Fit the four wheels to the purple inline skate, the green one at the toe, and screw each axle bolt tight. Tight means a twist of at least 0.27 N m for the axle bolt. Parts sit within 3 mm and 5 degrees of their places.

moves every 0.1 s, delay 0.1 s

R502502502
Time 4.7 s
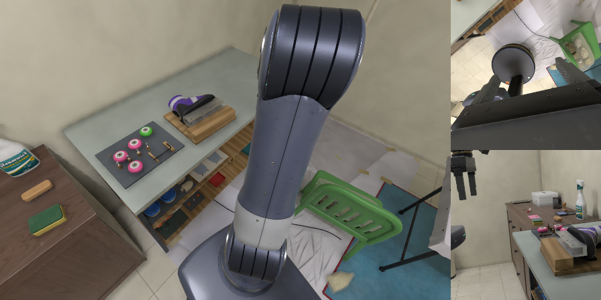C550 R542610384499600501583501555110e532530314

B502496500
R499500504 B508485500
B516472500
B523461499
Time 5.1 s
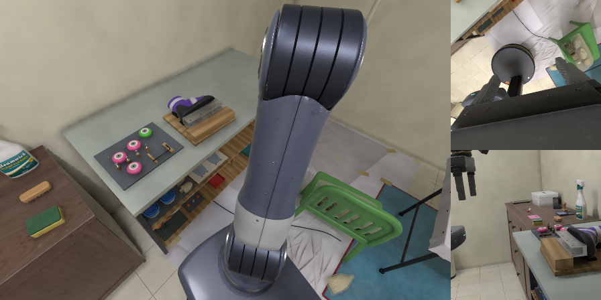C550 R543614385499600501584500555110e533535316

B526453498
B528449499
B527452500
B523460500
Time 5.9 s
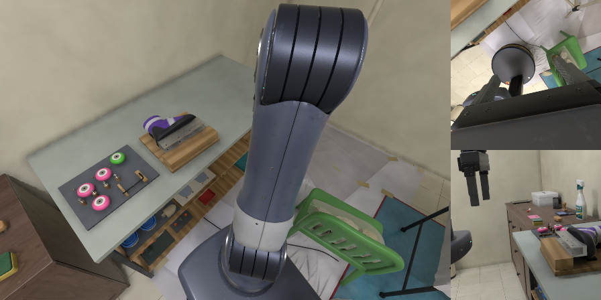C551 R536613381499600501583501555110e525532307

hold
hold
hold
hold
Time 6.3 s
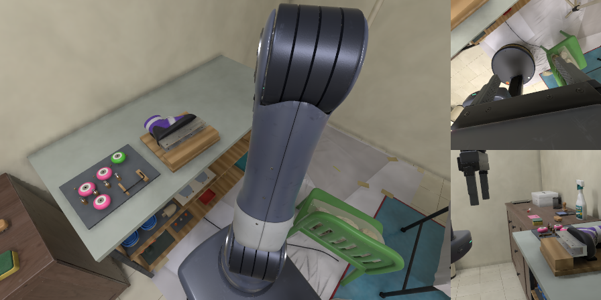C551 R535612384499600501584500555110e524531311

hold
R490506501500501500460
R477510502500502500500
R462514502500503500500
R453516503500505500500
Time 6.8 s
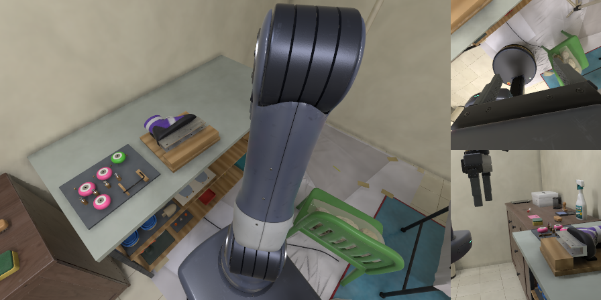C551 R528614384499600501585500553092e522530310

R448518503500505500500
R446519502500505500500
R446518502500505501500
R446518502500505501500
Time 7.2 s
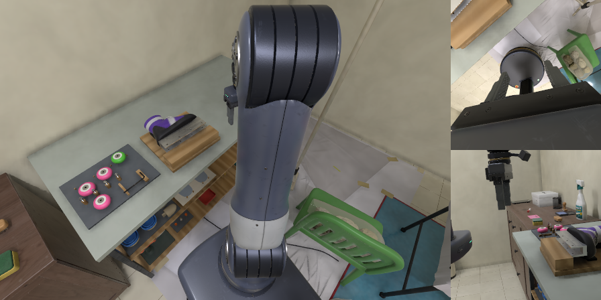C551 R506622384500600501589499546070e516531313

R447519502499505501500
R446519502499505501500
R445518503500505501500
R445518503500505500500
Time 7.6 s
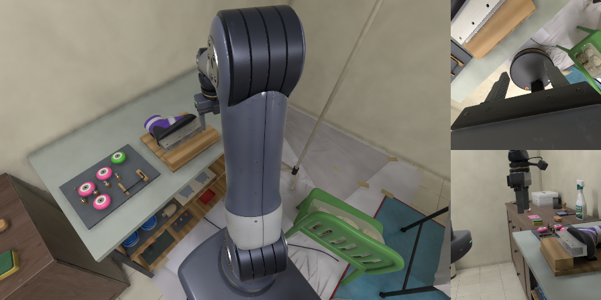C551 R483629383500600500592500539070e508534319

R445519502500505500500
R446519502500505501500
R446519502500506501500
R445519503500506501500
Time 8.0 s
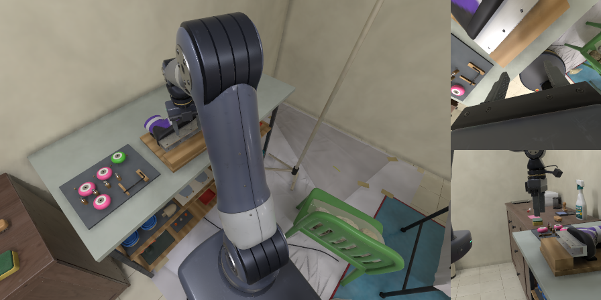C551 R460636383500600500595500532070e497539325

R446519502500505501500
R446519502500505501500
R446519502500505500500
R446519502500505500500
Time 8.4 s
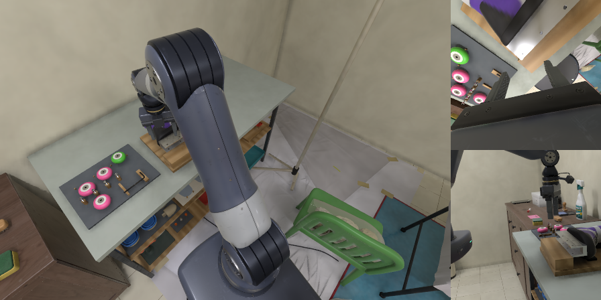C551 R436644383500600500597500524070e483548331

R447520502500505501500
R448521502500505501500
R447522502500505501500
R447522502500505501500
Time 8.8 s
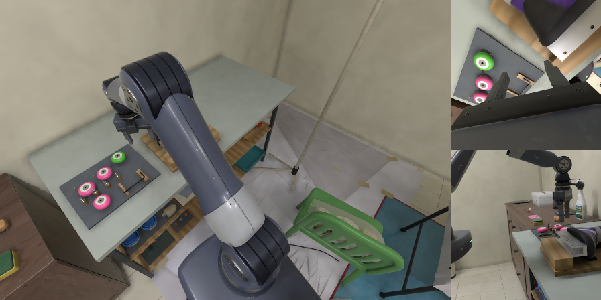C551 R413652383500600500599500516070e469560335

R449524502500505500500
R455527501500504500500
R471527501500503501500
R487524501500502501500
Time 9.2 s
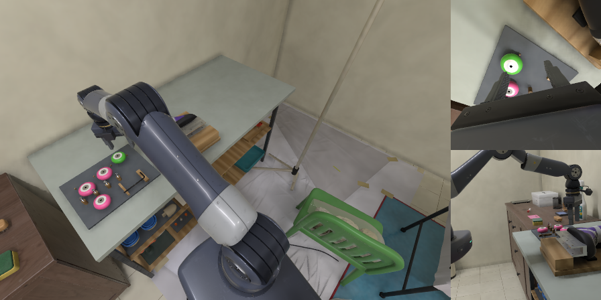C551 R393662383501600500600499510070e457577338

R496515502
hold
R501502502
hold
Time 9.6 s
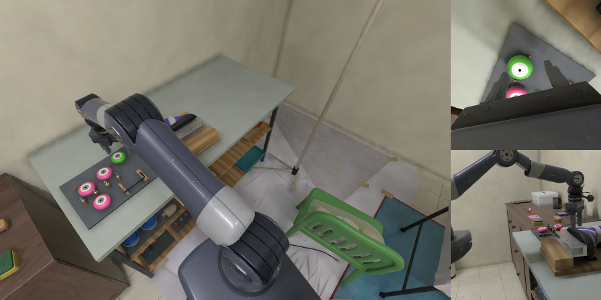C551 R391666383500600500600500508070e456579338

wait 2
R501503502
R501503503
R501503503
hold
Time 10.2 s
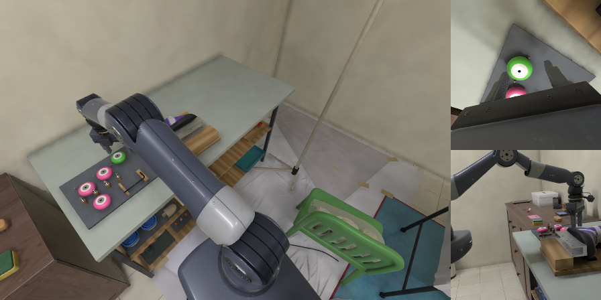C551 R391667383500600500600500508070e456579338

hold
R498496500500498500500
R495492498500496500500
R491498497499494500500
R490507496499494500500
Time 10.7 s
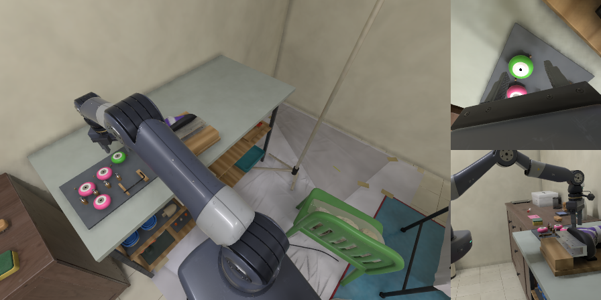C551 R389664383500600500599500512070e455580338

R494509498
hold
hold
hold
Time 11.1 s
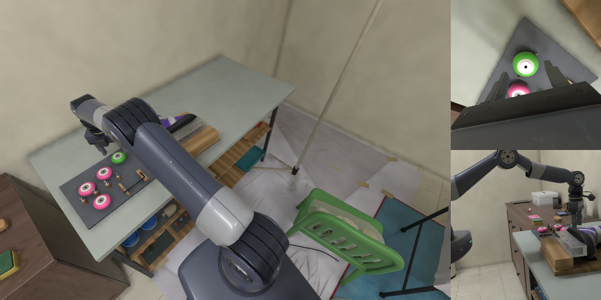C551 R387666382500600500599500516070e454581338

R500512500500499500500
R500522499
R500527500
R500522501
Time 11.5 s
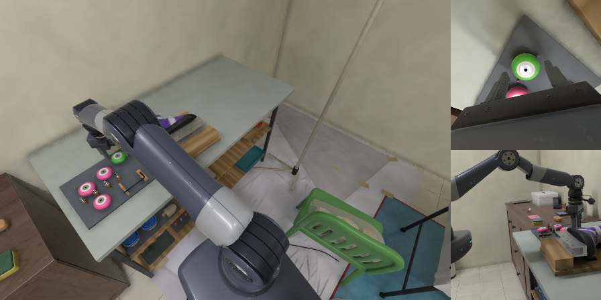C551 R387673381500600500598500517070e453584338

R501514501
R501506501
hold
R500502501500500500477
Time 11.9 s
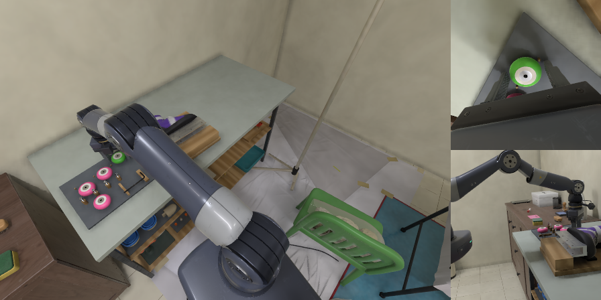C551 R387677381500600500599500517070e452586338

hold
hold
hold
hold
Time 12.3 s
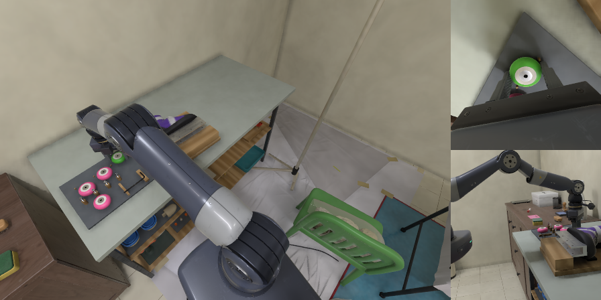C551 R387677381500600500599500517056e452586338

hold
R501490502
R502477502
R507464503500498500500
R515460505499495500500
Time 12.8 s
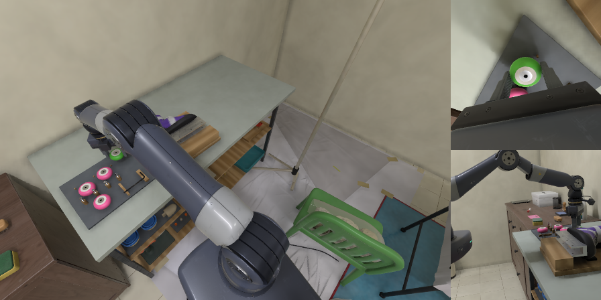C551 R388667381500600500598500518056e454580337

R530463511499493500500
R542473515500492500500
R547478516500491500500
R548479516499491499500
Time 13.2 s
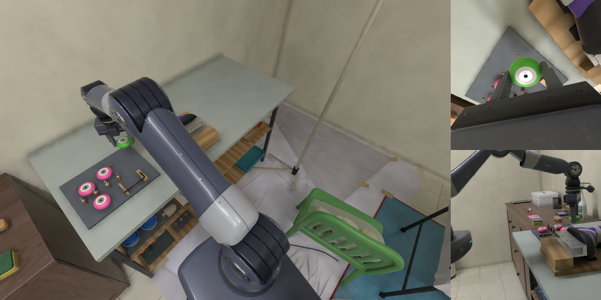C551 R404653386499600500595501530056e465566337

R550482517499491499500
R551485517500491499500
R551492517500492499500
R552498518500492499500
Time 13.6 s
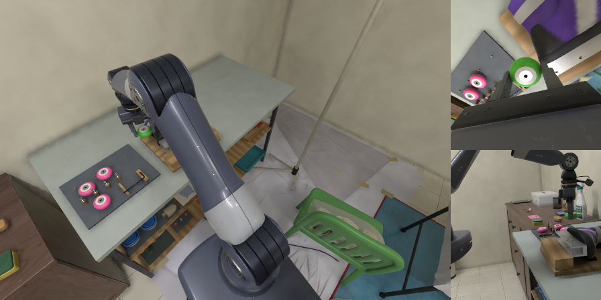C551 R426646393499600500591500542056e478556338

R552502518499491500500
R552502518499491500500
R553503518500491499500
R552504517500492499500
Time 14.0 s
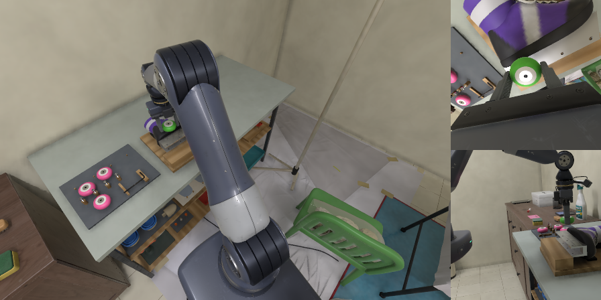C551 R448647401499600500584501554056e489552340

R552507518500492500500
R552511518500491500500
R551514518500491499500
R550515517500492499500
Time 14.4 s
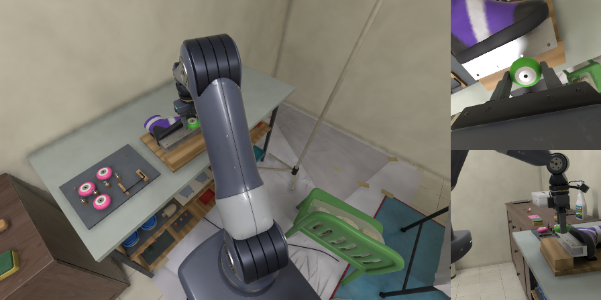C551 R471650408499600500577500564056e499552344

R542522515500493499500
R530528511500494500500
R516530507
R505525504
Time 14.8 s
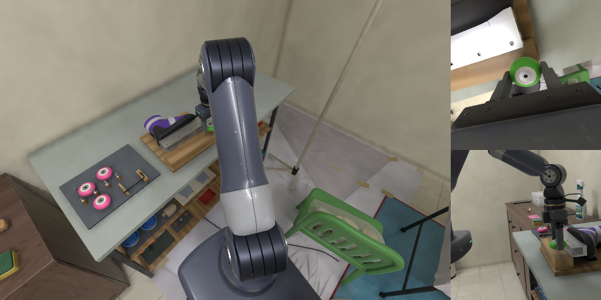C551 R484660412499600500571501570056e504556350

R500515502
hold
hold
hold
hold
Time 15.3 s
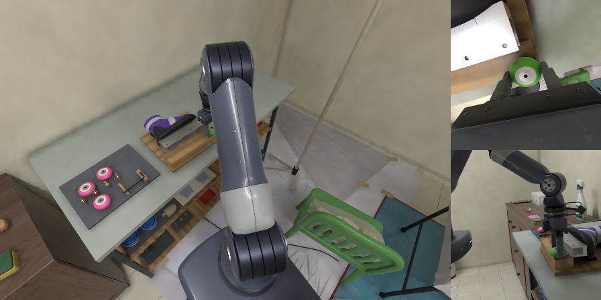C551 R484664412499600500571500570056e504557352

hold
R499502502
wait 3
R499504503
R499506503499500499514
R499505503499500499510
R500502502500499500500
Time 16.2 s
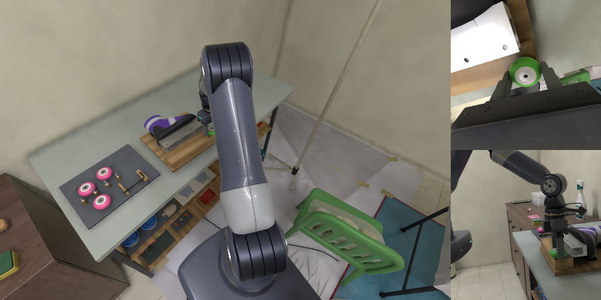C551 R484665412500600500571500570063e503559353

R500501502
hold
hold
hold
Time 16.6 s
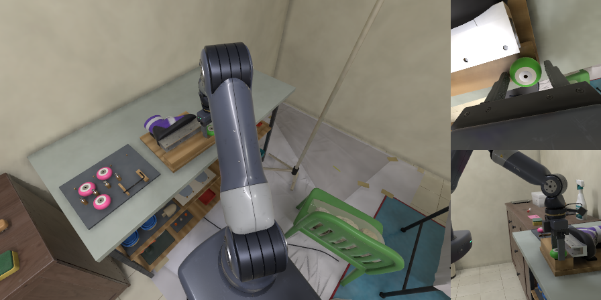C551 R484665412500600500571500571070e504558352

hold
hold
hold
R506501495
R513500489
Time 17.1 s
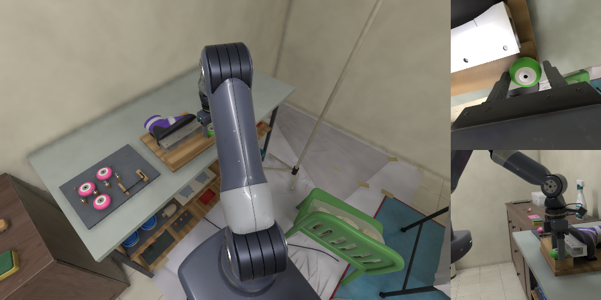C551 R485665411500600500571500571066e504558352

R515499487
R513500489
R508501494
hold
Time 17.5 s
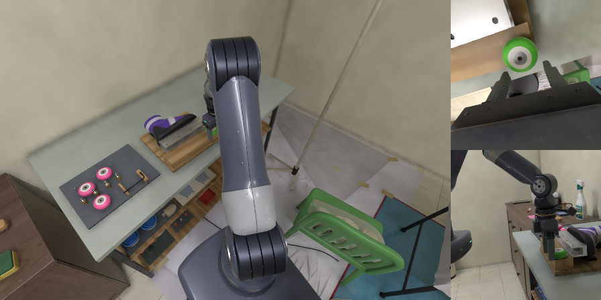C551 R490664406500600500571500571066e507554349

hold
R500502502500500500470
hold
hold
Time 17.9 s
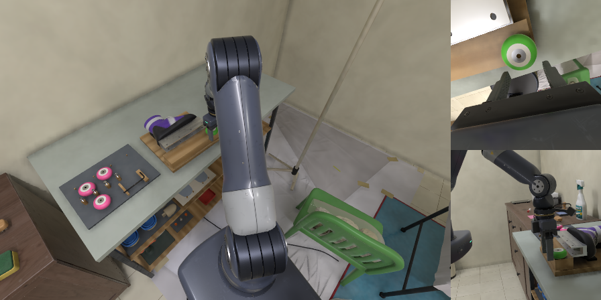C551 R491664406500600501571500571056e507554349

hold
hold
hold
R499502503
R495502506
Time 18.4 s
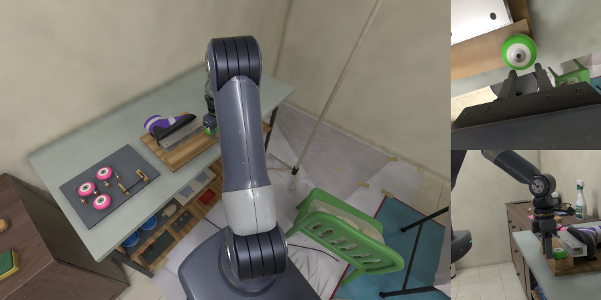C551 R490664406500600501571500571036e507554349

R491502510
R489501514
R487502515
R488502514
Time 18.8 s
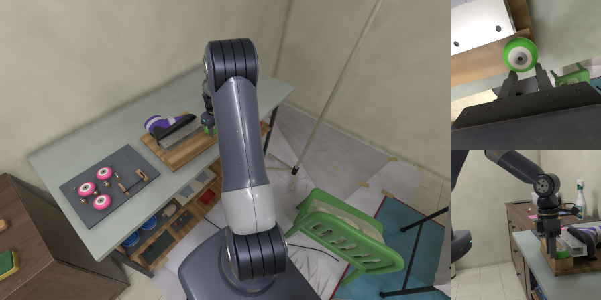C551 R487664410500600500571500571036e505557351

R489502512
R492502510
R494502508
R497502506
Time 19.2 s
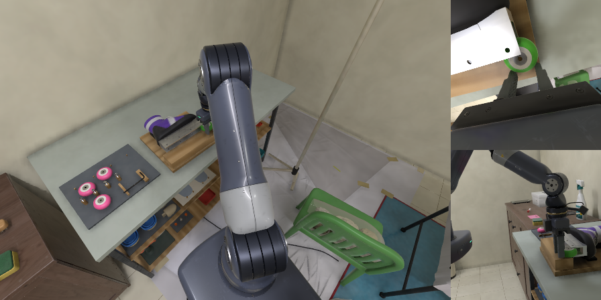C551 R483664413500600500571500571036e503559353

R498502504
hold
hold
hold
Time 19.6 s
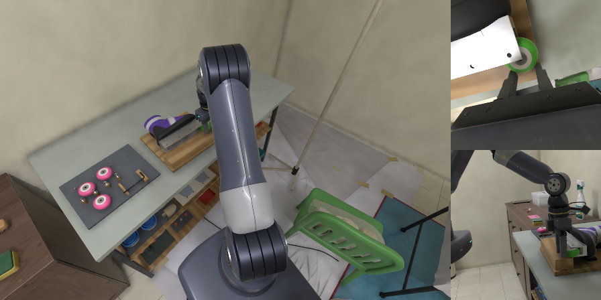C551 R482664414500600500571500571036e503559353

hold
R499501503
R498501504
R497502504
R498503504
R498503504
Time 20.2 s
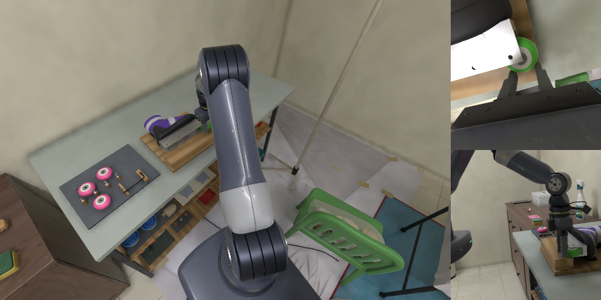C551 R481664415500600500571500571036e502560353

R498502504
hold
R499502503
hold
hold
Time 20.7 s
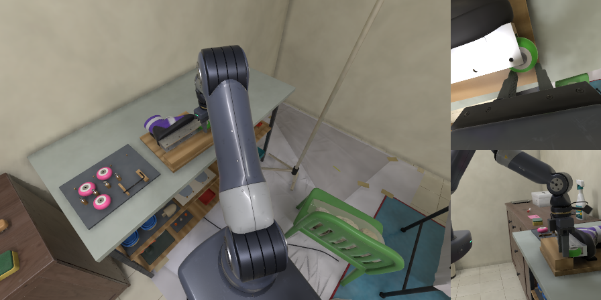C551 R481664416500600500571500571036e502560354

hold
R499502503
R498502504
R498502504
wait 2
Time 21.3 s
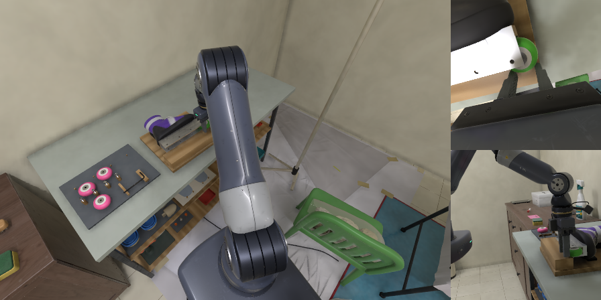C551 R480664416500600500571500571036e502561354

hold
R503492500
R503482496
R494475489
R482475483499501500534
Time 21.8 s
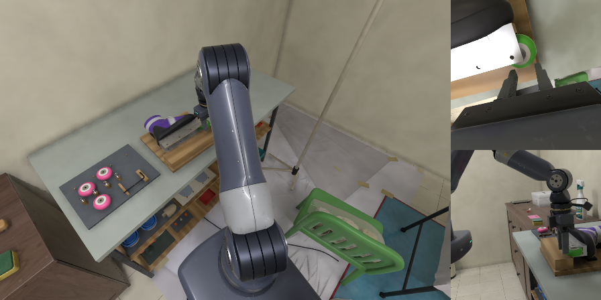C551 R481659414500600501571500571036e502556350

R472485475
R464496470
R460502467
R460502466
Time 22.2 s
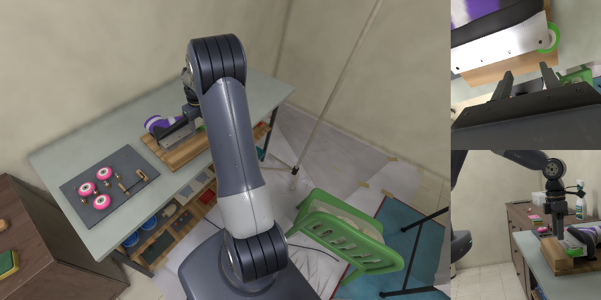C551 R468653402500600500571500570063e496550341

R461502466
R461502467
R460503467
R460503467
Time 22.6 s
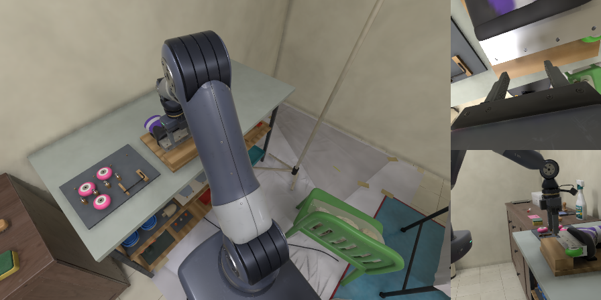C551 R451653387500600500571500570070e489547333

R460503466
R461504466
R461505467
R461506467
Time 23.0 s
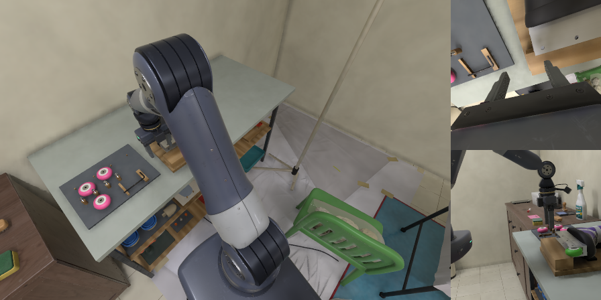C551 R434654371500600500571500570070e481546326

R460507466
R461507466
R461507467
R460507467
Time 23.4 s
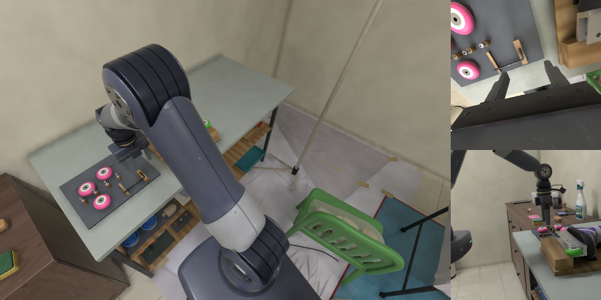C551 R417656356500600500571500570070e472548320

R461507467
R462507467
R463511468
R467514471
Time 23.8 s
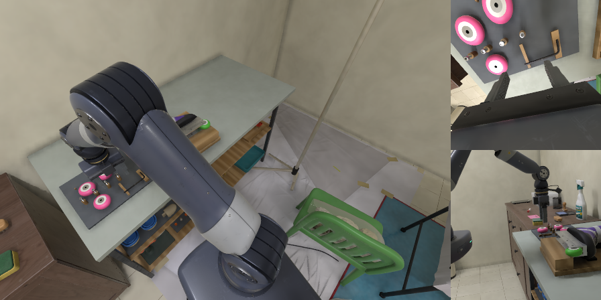C551 R400658341501600500571500570070e462552314

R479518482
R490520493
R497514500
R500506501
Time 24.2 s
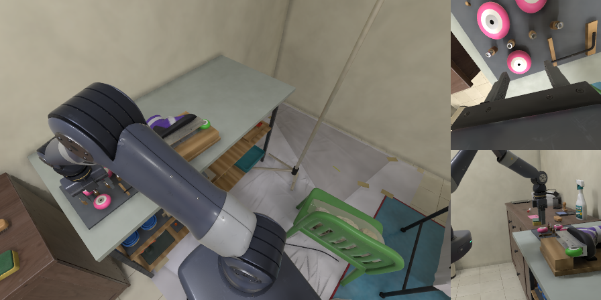C551 R392665334501600500571500570070e457557313

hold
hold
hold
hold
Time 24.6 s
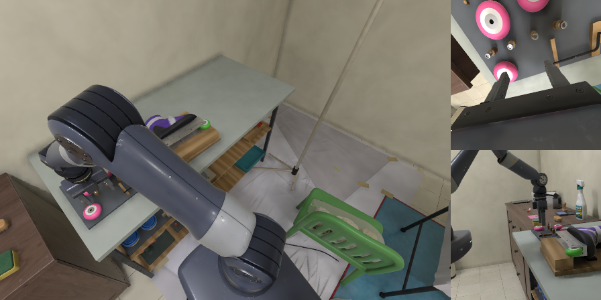C551 R392665333500600500571500570070e457557313

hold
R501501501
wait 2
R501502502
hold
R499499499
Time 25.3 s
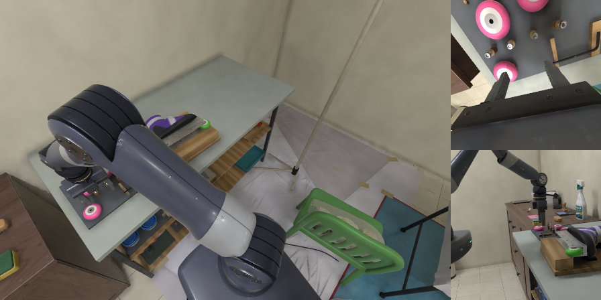C551 R392665333500600500571500570070e457557313

R495495495
R490494487
R484499478
R483504477
